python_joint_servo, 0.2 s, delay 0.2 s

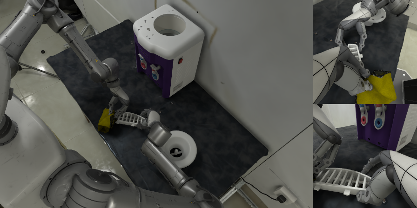R joints 33 48 -77 116 14 -31 86, 481 -27 28, -21 53 -82, 93 36 0, 40, tips 14 21 134, 25 79 136, 7 76 135, -11 72 131. L joints 84 48 -114 120 99 -25 27, 407 76 77, -66 1 -76, -44 80 40, 6, tips 15 -32 136, 26 -53 135, 4 -55 137, -11 -51 131. Torso joints 752. Base. Camera 100 -424 1088, 41 32 -85, 64 -77 1
right.servo_j([0.579, 0.837, -1.345, 2.016, 0.250, -0.544, 1.508])
right.gripper.move(0.040)
right.move_thumb(0.014, 0.021, 0.134)
right.move_index(0.025, 0.079, 0.136)
right.move_middle(0.007, 0.076, 0.135)
right.move_ring(-0.011, 0.072, 0.131)
left.servo_j([1.462, 0.839, -1.986, 2.097, 1.734, -0.444, 0.476])
left.gripper.move(0.006)
left.move_thumb(0.015, -0.032, 0.136)
left.move_index(0.026, -0.053, 0.135)
left.move_middle(0.004, -0.055, 0.137)
left.move_ring(-0.011, -0.051, 0.131)
torso.move(0.752)
base.move(0.000, 0.000, 0.000)

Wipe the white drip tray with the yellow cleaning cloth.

right.servo_j([0.579, 0.839, -1.342, 2.022, 0.256, -0.549, 1.503])
right.gripper.move(0.025)
right.move_thumb(0.011, 0.040, 0.130)
right.move_index(0.024, 0.067, 0.133)
right.move_middle(0.007, 0.070, 0.133)
right.move_ring(-0.011, 0.069, 0.131)
left.servo_j([1.384, 0.843, -1.955, 2.228, 0.852, -0.586, 1.022])
left.gripper.move(0.000)
left.move_thumb(0.019, -0.064, 0.125)
left.move_index(0.021, -0.039, 0.129)
left.move_middle(0.006, -0.045, 0.132)
left.move_ring(-0.011, -0.051, 0.132)
torso.move(0.750)
